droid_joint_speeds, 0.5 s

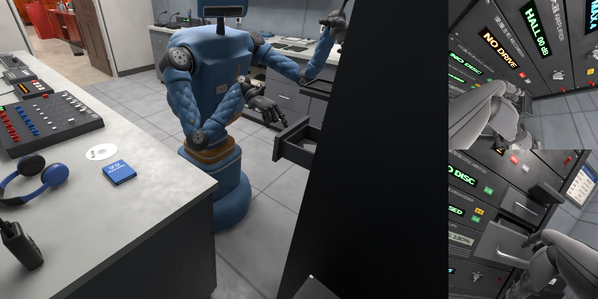R joints 49 18 -62 136 -21 -115 71, 497 -82 87, 48 4 -88, 84 -31 44, 58, tips 17 -5 124, 28 97 125, 6 44 75, -13 40 66. L joints 70 19 -2 109 77 -88 104, 563 120 408, -9 -99 7, -90 11 43, 96, tips 17 13 122, 29 -106 124, 6 -107 125, -18 -107 121. Torso joints 224. Camera 929 -809 544, -58 58 -57, 71 70 -1

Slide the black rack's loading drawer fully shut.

[-0.14, -0.11, 0.09, -0.05, -0.19, 0.01, -0.17, 0.39, 0.000, 0.000, 0.000, 0.000, 0.000, 0.000, 0.000, 0.000, 0.000, 0.000, 0.000, 0.000, 0.00, 0.00, 0.00, 0.00, 0.00, 0.00, 0.00, 0.00, 0.000, 0.000, 0.000, 0.000, 0.000, 0.000, 0.000, 0.000, 0.000, 0.000, 0.000, 0.000, 0.000]
